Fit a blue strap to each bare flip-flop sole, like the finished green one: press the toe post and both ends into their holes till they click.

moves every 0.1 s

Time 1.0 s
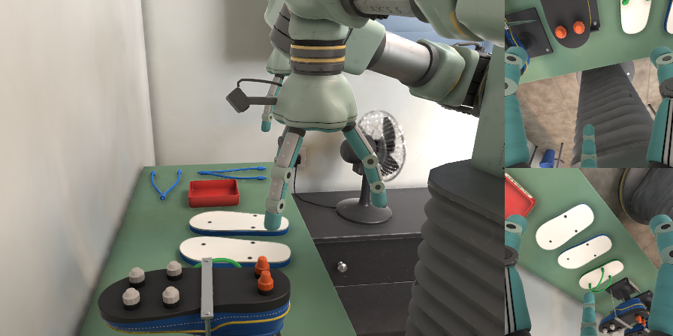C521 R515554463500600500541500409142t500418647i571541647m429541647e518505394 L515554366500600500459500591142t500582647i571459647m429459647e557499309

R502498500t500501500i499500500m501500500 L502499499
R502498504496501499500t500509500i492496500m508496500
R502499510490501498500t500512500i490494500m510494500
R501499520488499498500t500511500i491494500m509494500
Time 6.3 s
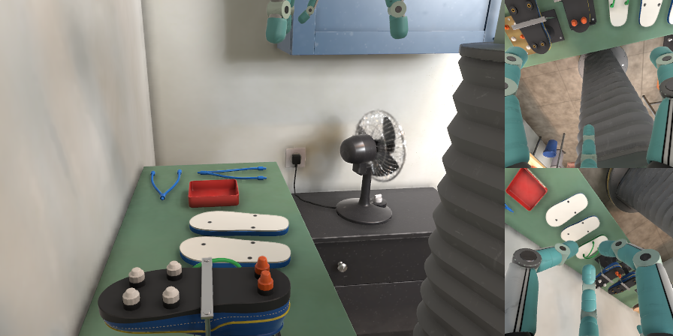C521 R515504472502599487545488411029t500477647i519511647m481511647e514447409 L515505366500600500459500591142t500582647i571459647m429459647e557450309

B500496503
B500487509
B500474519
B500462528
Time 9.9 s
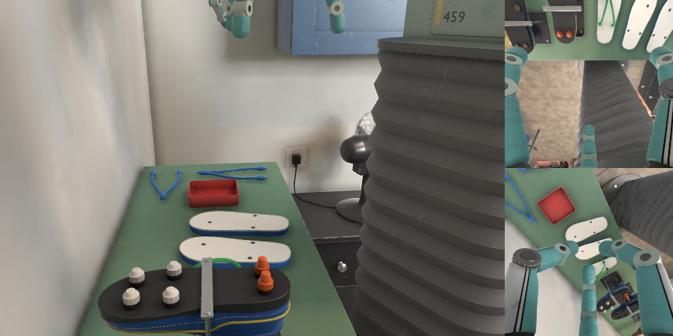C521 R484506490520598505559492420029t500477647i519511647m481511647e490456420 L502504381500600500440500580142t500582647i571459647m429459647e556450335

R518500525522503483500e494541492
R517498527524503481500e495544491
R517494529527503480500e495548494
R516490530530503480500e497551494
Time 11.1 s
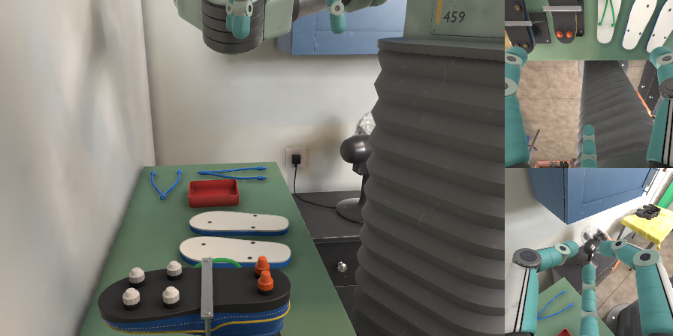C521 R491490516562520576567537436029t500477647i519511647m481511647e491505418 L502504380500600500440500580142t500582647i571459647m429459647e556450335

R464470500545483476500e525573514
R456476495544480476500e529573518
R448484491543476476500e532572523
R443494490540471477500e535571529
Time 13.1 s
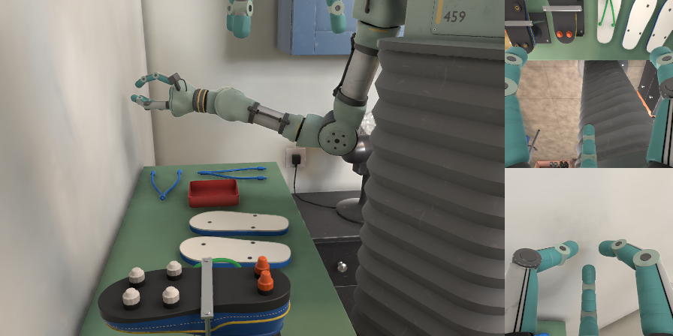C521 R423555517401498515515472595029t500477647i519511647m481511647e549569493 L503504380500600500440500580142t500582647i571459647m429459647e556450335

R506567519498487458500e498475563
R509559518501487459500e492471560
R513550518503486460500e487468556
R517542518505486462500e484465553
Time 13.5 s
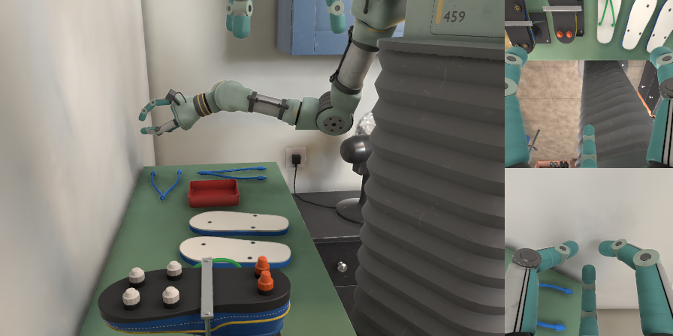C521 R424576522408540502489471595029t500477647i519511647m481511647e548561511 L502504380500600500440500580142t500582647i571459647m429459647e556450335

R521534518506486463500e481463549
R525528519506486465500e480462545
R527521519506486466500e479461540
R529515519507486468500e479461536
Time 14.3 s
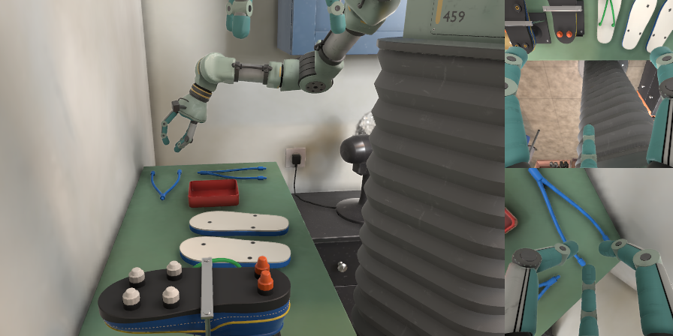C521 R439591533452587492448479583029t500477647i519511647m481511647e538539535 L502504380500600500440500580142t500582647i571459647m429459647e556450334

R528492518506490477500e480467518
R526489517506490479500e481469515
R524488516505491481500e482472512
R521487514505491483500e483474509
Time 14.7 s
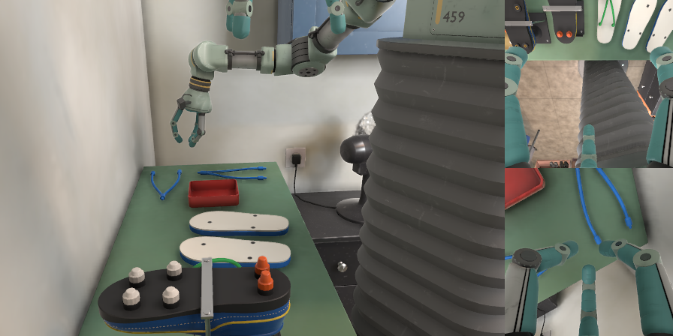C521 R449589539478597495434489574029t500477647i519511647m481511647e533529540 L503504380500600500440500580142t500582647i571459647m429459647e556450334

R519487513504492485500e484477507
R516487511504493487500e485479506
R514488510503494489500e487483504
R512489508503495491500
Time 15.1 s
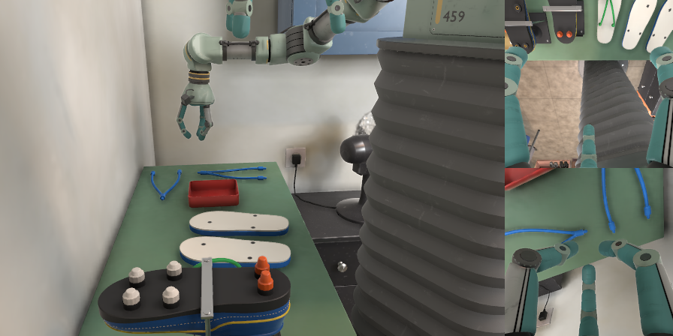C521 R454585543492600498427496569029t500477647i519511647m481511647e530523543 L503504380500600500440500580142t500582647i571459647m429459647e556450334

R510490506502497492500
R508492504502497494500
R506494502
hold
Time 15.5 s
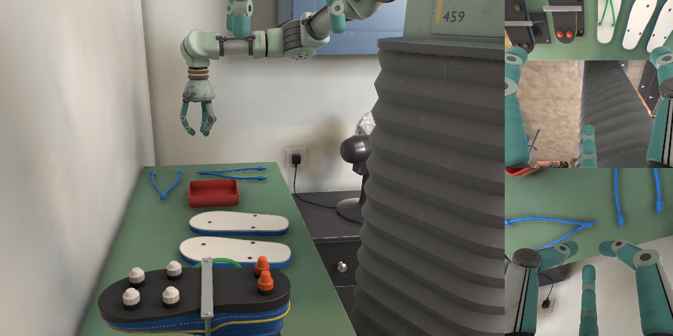C521 R457583545500600500425500566029t500477647i519511647m481511647e528520543 L503504380500600500440500580142t500582647i571459647m429459647e556450334

hold
hold
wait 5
R502508498500500501500
R502518497
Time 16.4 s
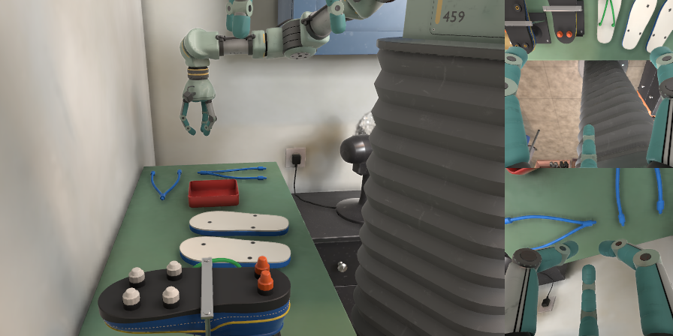C521 R457584544500600500425500566029t500477647i519511647m481511647e528519543 L503504380500600500440500580142t500582647i571459647m429459647e556450334

R502533496500499501500
R502541497
R502544498500499500500
R502542499500499500500
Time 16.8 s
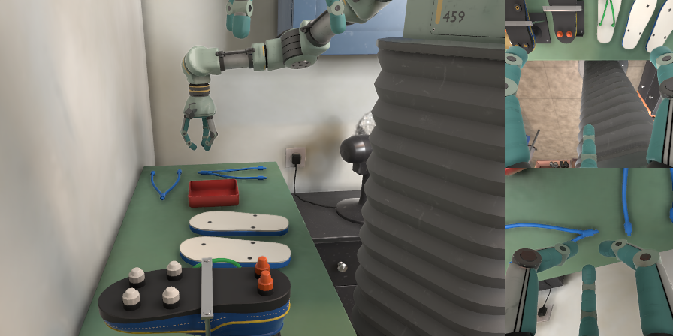C521 R457596544500600500424500565029t500477647i519511647m481511647e527525540 L503504380500600500440500580142t500582647i571459647m429459647e556450334

R501533499
R502525499
R501514499
hold
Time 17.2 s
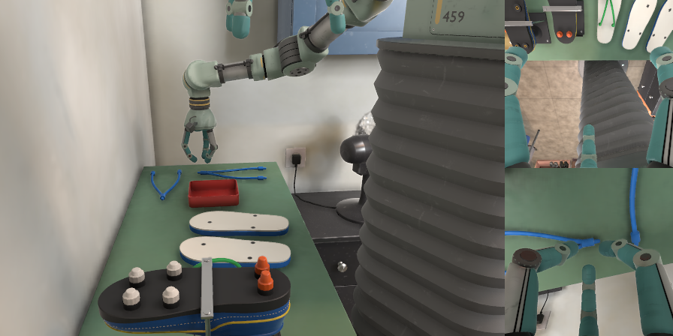C521 R457605544500600500424500565029t500477647i519511647m481511647e526530536 L502504380500600500440500580142t500582647i571459647m429459647e556450334

hold
hold
hold
R502510501
R502521501
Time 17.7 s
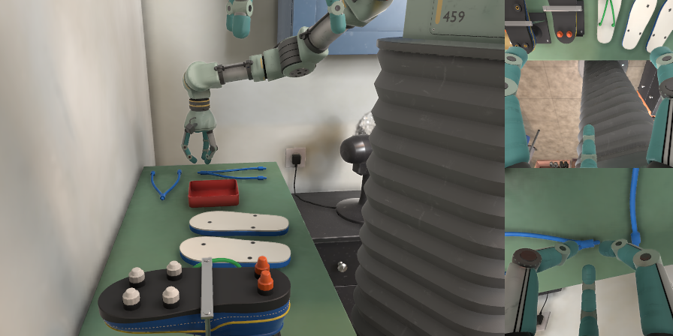C521 R457605544500600500424500565029t500477647i519511647m481511647e526530536 L503504380500600500440500580142t500582647i571459647m429459647e556450334

R502528501
R501526500500499500500
R501520500
R502513500
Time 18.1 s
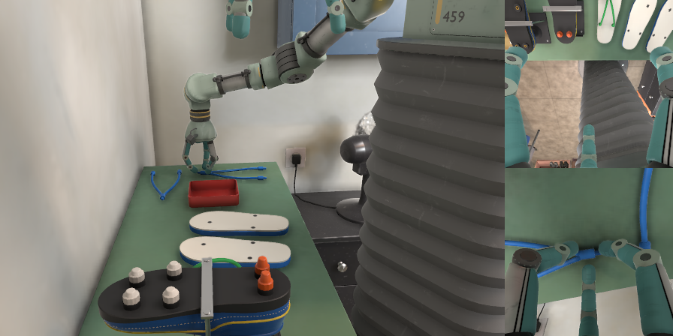C521 R457613544500600500424500564029t500477647i519511647m481511647e524534532 L502504380500600500440500580142t500582647i571459647m429459647e556450334

R502507500
hold
hold
hold
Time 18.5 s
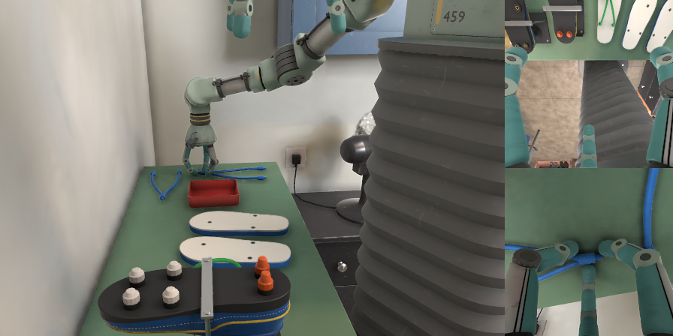C521 R457616544500600500423500564029t500477647i519511647m481511647e523535531 L503504380500600500440500580142t500582647i571459647m429459647e556450334

hold
R502498500t500504500i496498500m504498500
Rt500505500
Rt500505500i495498500m505498500
R502499499t500505500i495498500m505498500
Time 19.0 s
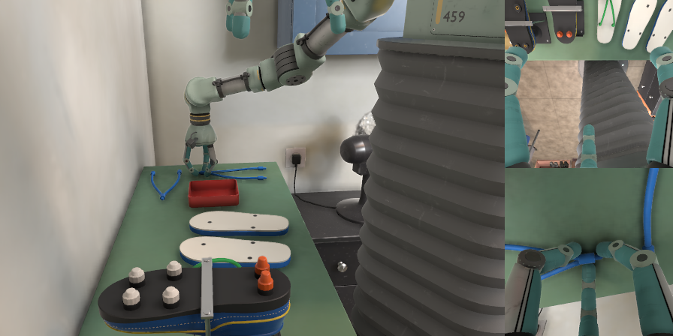C521 R457616544500600500423500564021t500482647i516509647m484509647e523535531 L502504380500600500440500580142t500582647i571459647m429459647e556450334

R502500499t500505500i495498500m505498500
R502501499t500505500i495497500m501500500
Rt500505500i500500499
Rt500503498i495497497m506497497
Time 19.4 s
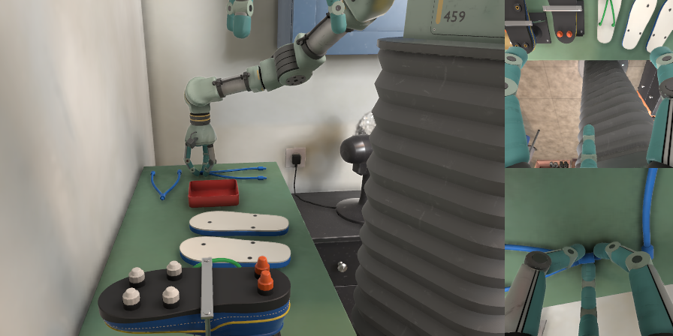C521 R457616544500600500423500564015t500486647i513508647m485508647e523535531 L503504380500600500440500580142t500582647i571459647m429459647e556450334

Rt500508495i488493493m513493493
Rt500512493i482490490m520488489
Rt500513493i482491489m520488488
Ri483493490
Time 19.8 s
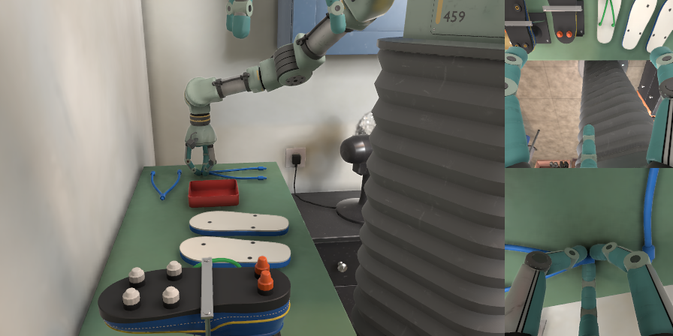C521 R457616544500600500423500564010t500489645i511504645m486508646e523535530 L503504380500600500440500580142t500582647i571459647m429459647e556450334

hold
R503496499
R503490499
R502476499e505494508
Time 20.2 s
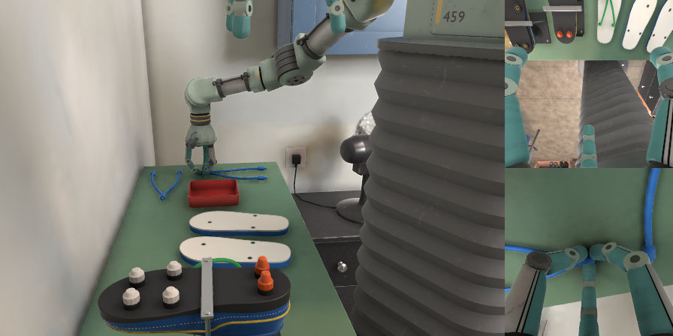C521 R457616544500600500423500564009t500489645i510504645m487508646e523535531 L502504380500600500440500580142t500582647i571459647m429459647e556450334

R501459499t500507497i489498495m514491493
R502441497
R503427496m515491492
R505417492t500508496i488497494m516491491
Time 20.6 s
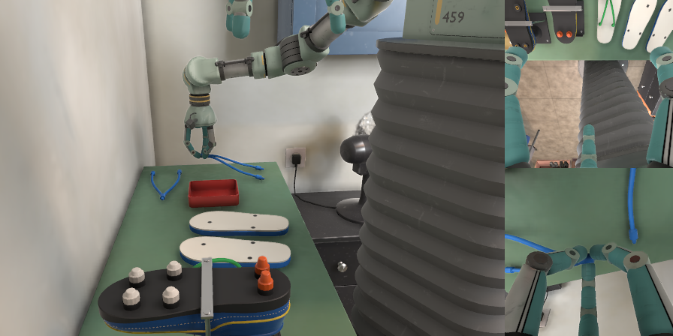C521 R457599544499600500423499564010t500489646i510504645m486508647e527529537 L503504380500600500440500580142t500582647i571459647m429459647e556450334

R505411487t500509495i486496493m518490489
R507410479t500511494i484496492m520488488e504456524
R510412471500500500500i483495491m521488487
R514419458499501501500i484496491
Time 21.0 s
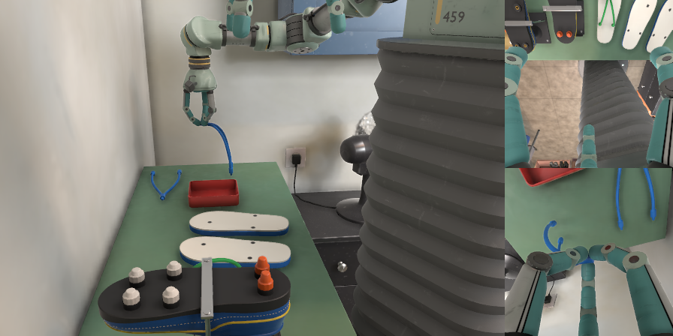C521 R459572538499600500423499564008t500490645i509503645m486507647e530516546 L503504380500600500440500580142t500582647i571459647m429459647e556450334

R518430446499502502500
R522449433498502503500m522488486
R525470423498502504500
R527489416497502505500i484497491e493492500
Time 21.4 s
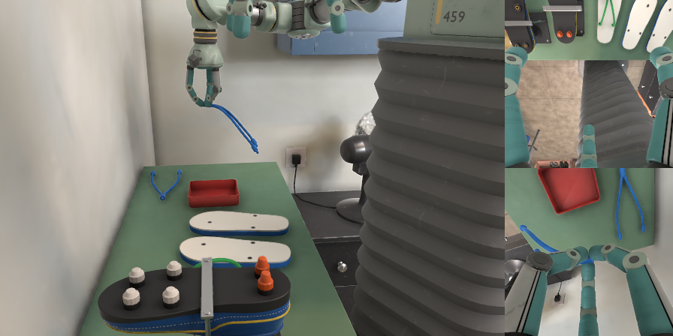C521 R465557518495600499425497566008t500490645i509504645m486507647e531507550 L503504380500600500440500580142t500582647i571459647m429459647e556450334

R528503413497502506500e488498496
R529511412496502508500
R529515413496502510500
R529517415495502512500
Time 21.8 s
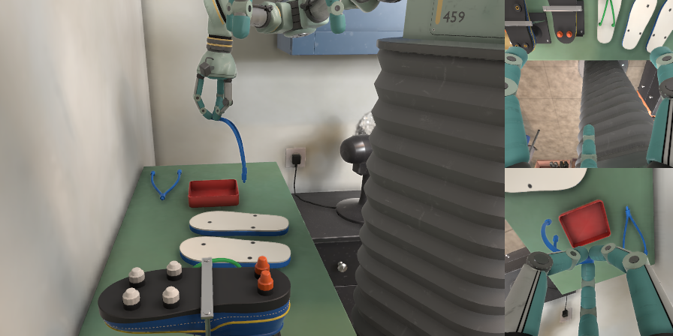C521 R473561492487599497426492567008t500490645i509504645m486507647e527506548 L502504380500600500440500580142t500582647i571459647m429459647e556450334

R527517419495502513500
R523514433495502511500
R517511449495501509500e455462481
R513508462496501506500e448440474
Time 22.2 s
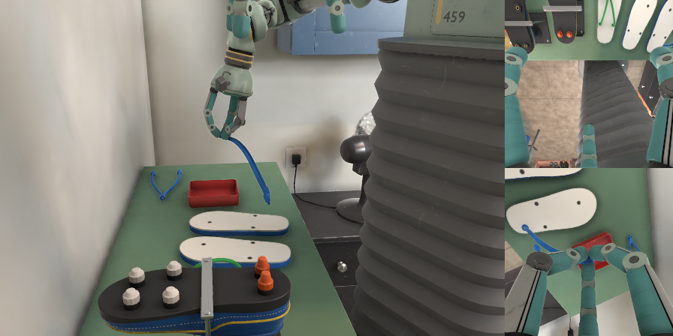C521 R479565472475597493429487569008t500490645i509504645m486507647e515499543 L503504380500600500440500580142t500582647i571459647m429459647e556450334

R510507471497500504500t499509495i484498491m523488485e441420461
R510506475e440422452
R509505480e454444458
hold
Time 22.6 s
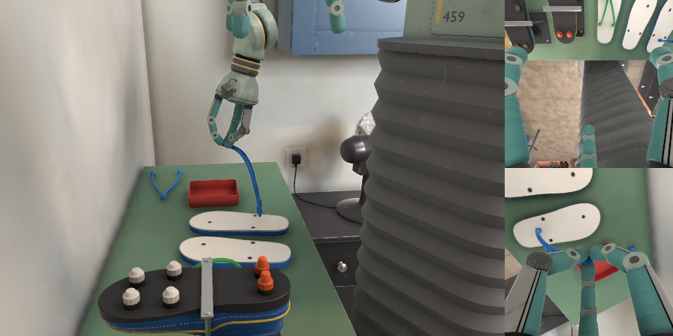C521 R481568465473596492430486570008t500490645i509504645m486507647e498477532 L502504380500600500440500580142t500582647i571459647m429459647e556450334

hold
hold
hold
Rt499508496i484498492
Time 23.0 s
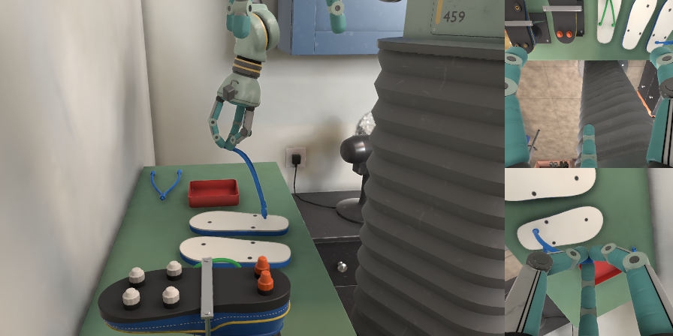C521 R482568464473596491429487569008t500490645i509504645m486507647e496475529 L503504381500600500440500580142t500582647i571459647m429459647e556450334

hold
hold
Rt499508496
Rt499508496m524488485
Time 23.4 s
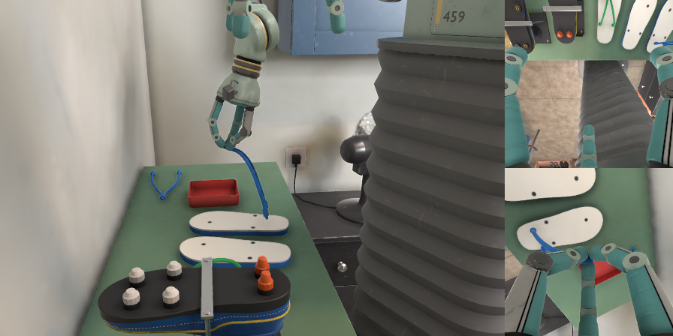C521 R482568463473596491429486569008t500490645i509504645m486507647e495475529 L502504380500600500440500580142t500582647i571459647m429459647e556450334

Rt499508496
Rt499508496i484499492
Rt499508496
Rt499508496
R501498500t499507496m523489485
R500497502t499507496
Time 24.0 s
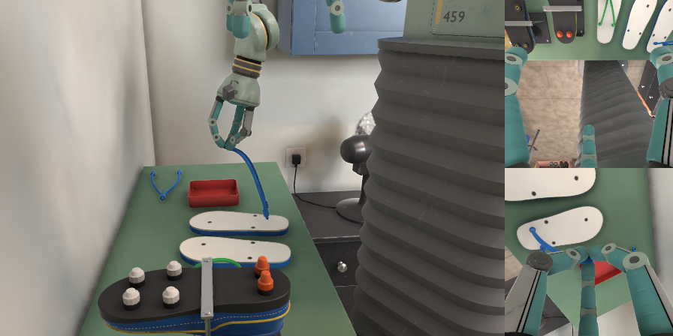C521 R482568464473596491429486569008t500490645i509504645m486507647e495475529 L503504380500600500440500580142t500582647i571459647m429459647e556450334

R499497504500501500500t499507496m524489484
R498496507500502500500t499507496
R498495509500503500500t499507496
R497495510500503500500t499507496
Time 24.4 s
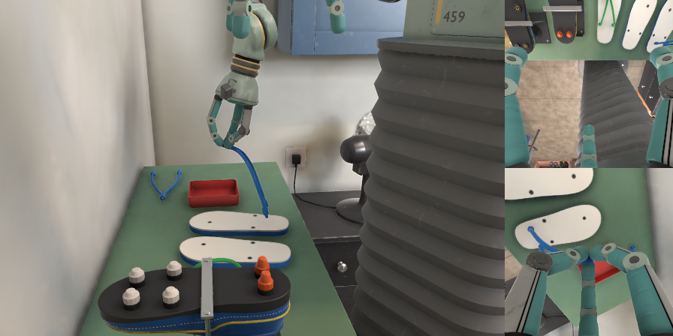C521 R481568465473596492430487570008t500490645i509504645m486507646e498477532 L502504380500600500440500580142t500582647i571459647m429459647e556450334

R497495511500503500500t499507496
R498495510500503500500t499507496
R499496510500503500500t499507496e527544519
R500497509501503500500t499506497e528551517
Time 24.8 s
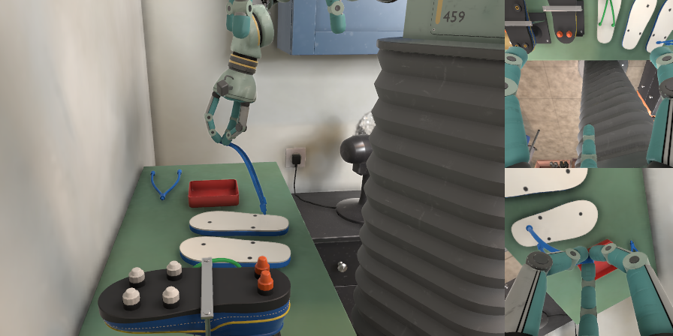C521 R480567468473596492433487573008t500490645i509504645m486507646e506488539 L503504380500600500440500580142t500582647i571459647m429459647e556450334

R501497509501503500500t498506497
Rt498506497e509514505
R503498503t498506497e496487500
R504500500500500500500t498506497e491481496
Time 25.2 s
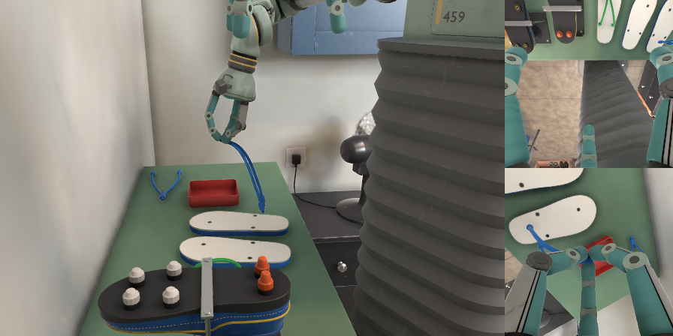C521 R479566470473596494435486574008t500490645i509504645m486507646e510496541 L503504380500600500440500580142t500582647i571459647m429459647e556450334

R504500497500499500500t498506497i485500493e493491496
R504501495t498506497m524488484e498506498
R504500494500498500500t498506497e501517498
R505501493500498500500t498506497e503525497
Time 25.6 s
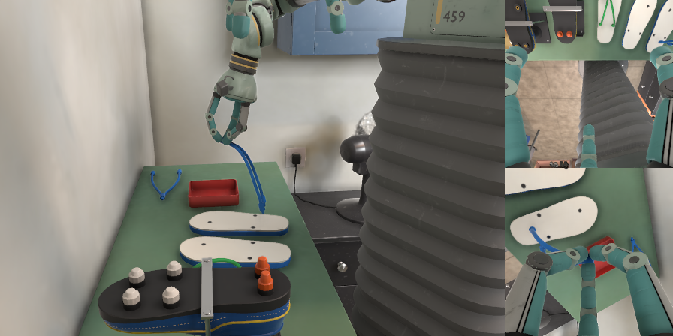C521 R480567469473596493434486574008t500490645i509504645m486507646e509495540 L502504380500600500440500580142t500582647i571459647m429459647e556450334

R505501491500497500500t498506497e503528496
R505500489500496500500t498506497m525488483e503531494
R505500488500496500500t498506497e502530493
R504500488500496500500t498506497e501528491
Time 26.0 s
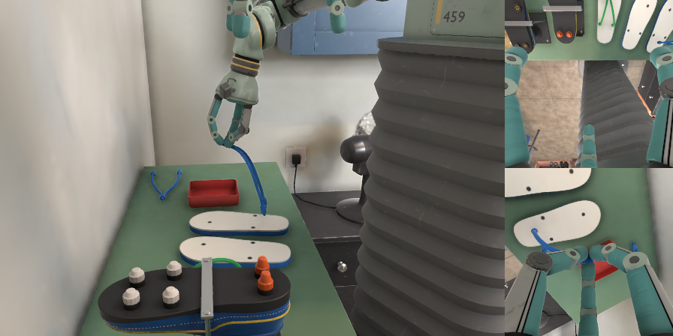C521 R481568467473596493432486572008t500490645i509504645m486507646e510503539 L503504380500600500440500580142t500582647i571459647m429459647e556450334

R504500489t498506497e500523493
R503499491500497500500t498506497e500518494
Rt498506497
R502498497t498506497
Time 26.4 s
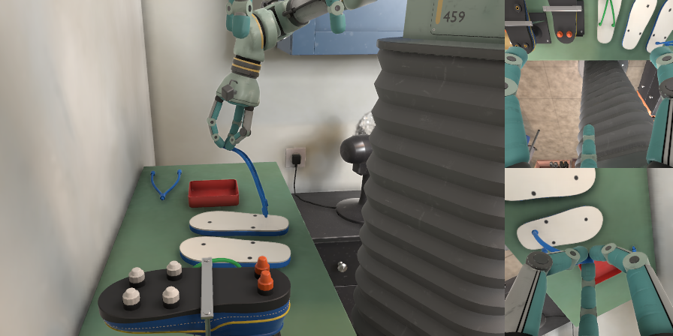C521 R482568463474596492429486569008t500490645i509504645m486507646e510509537 L502504380500600500440500580142t500582647i571459647m429459647e556450334

Rt498506497
Rt498506497
Rt498506497
Rt498506497
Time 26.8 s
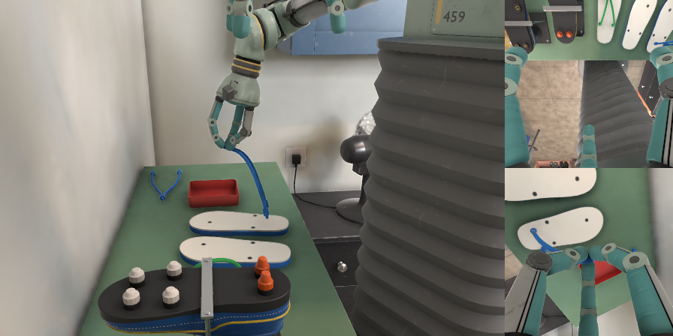C521 R482568463474596492429487569008t500490645i509504645m486507646e510510537 L503504380500600500440500580142t500582647i571459647m429459647e556450334

Rt498506497
Rt498506497
Rt498506497
Rt498506497
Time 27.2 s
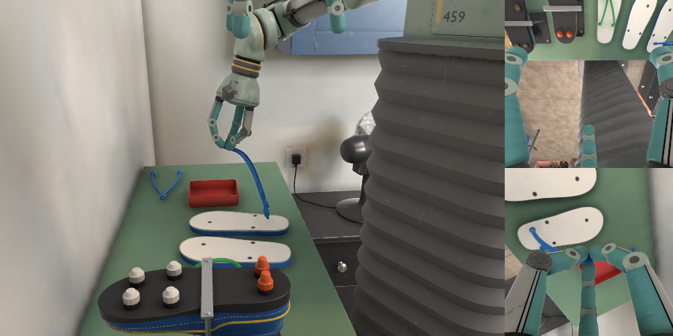C521 R482568463474596492429487569008t500490645i509504645m486507646e510510537 L503504380500600500440500580142t500582647i571459647m429459647e556450334

Rt498506497
R496501501t498506497i484501492
R487506502t498506497
R475513503499500501500t498506497
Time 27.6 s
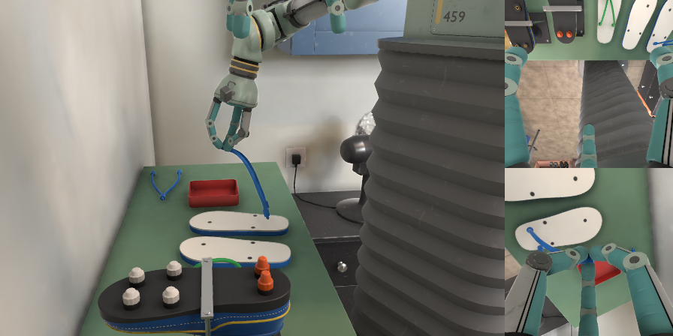C521 R481569463474596492429486569008t500490645i509505645m486507646e510510537 L503504380500600500440500580142t500582647i571459647m429459647e556450334

R465521504t498506497m525489483
R457530504t498506497
R453538504t498506497
R453547503t498505497e506548476
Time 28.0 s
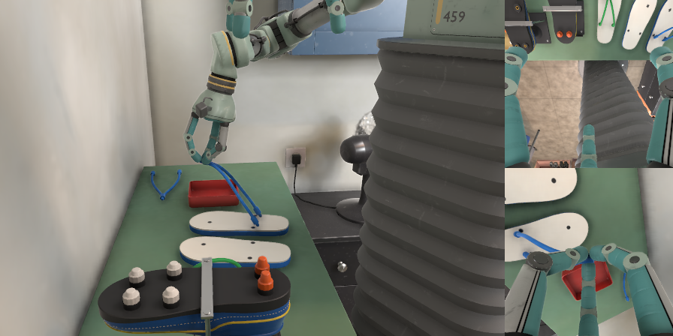C521 R467578464473596491429487569008t500490645i509505645m486507646e512518534 L502504380500600500440500580142t500582647i571459647m429459647e556450334

R456553503t498505497e507550472
R464557502t498505497e508549470
R471559502t499505498
R479556501t499505498
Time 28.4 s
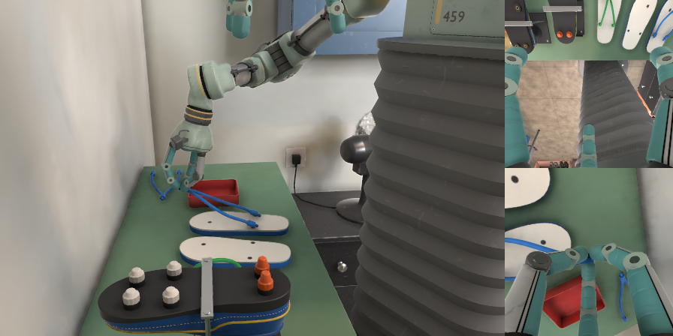C521 R455596465474596491429487569008t500490645i509505645m486507646e514532526 L502504380500600500440500580142t500582647i571459647m429459647e556450334

R486550501t499506498
R492540500t499506497
R497530500t499505498i486498493m523489485
R499519500t499502499i493500497m512494494
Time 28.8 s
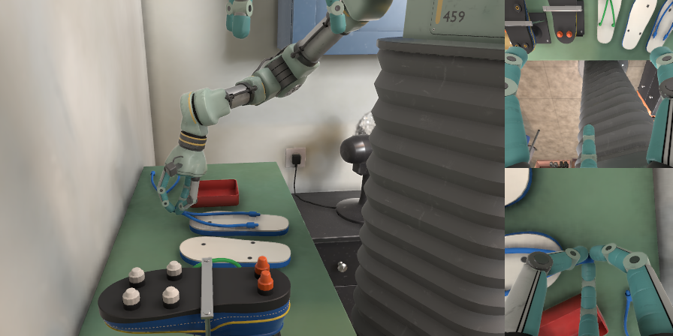C521 R452609465473596491429487569008t500490645i509504645m486507646e516540520 L503504380500600500440500580142t500582647i571459647m429459647e556450334

Rt500499500i500501500m500499500
Rt500498500i501501500m499501500
R502500500t500497500i502502500m498501500
Rt500496500i503502500m498502499
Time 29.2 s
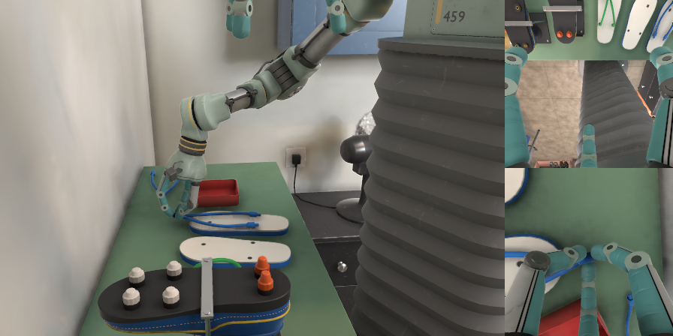C521 R452610465473596491429487569012t500488645i511505645m484509647e517541519 L503504380500600500440500580142t500582647i571459647m429459647e556450334

Ri503502500m498501499
Rt500496500i503502500m499501499
Rt500496501i503502501
R502499500499503504500i503502501m500500501
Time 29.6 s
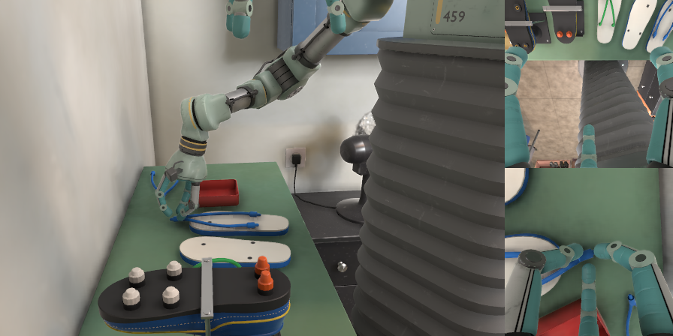C521 R452611465473596491429487569020t500483646i515508646m483510646e517542519 L503504380500600500440500580142t500582647i571459647m429459647e556450334

R503501500498509510500t500498501
R506504500497515518500
R507505500497521524500m501500500
R508506499497522526500t500499500
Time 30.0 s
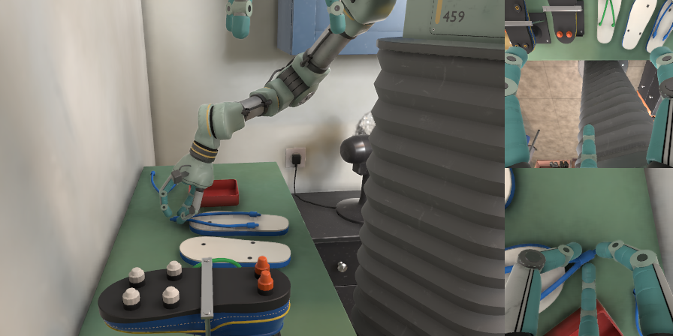C521 R452612465456590493443478579022t500481646i516509646m483510647e524546520 L502504380500600500440500580142t500582647i571459647m429459647e556450334

R507504499498521526500
R506503500499518522500i501501500
R504502500500514517500
R503501500501509511500
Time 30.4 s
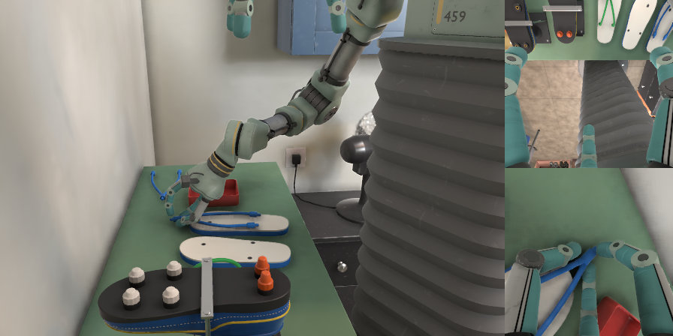C521 R453613465437578502465469588023t500481646i517510646m483510647e539556514 L503504380500600500440500580142t500582647i571459647m429459647e556450334

R502500500501505506500
hold
hold
hold
hold
